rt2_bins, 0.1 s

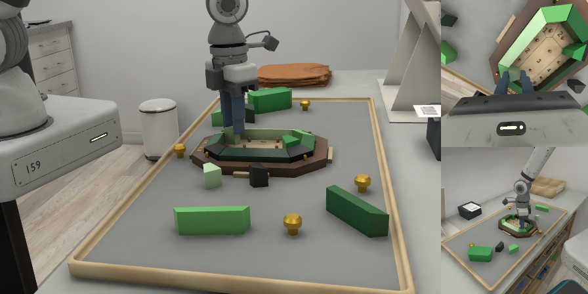R 409 234 64, 0 0 -100, 88 -48 0, 25. Camera 832 -497 340, -50 79 -35, 86 51 -7

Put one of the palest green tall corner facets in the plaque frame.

0 128 128 128 128 128 128 172
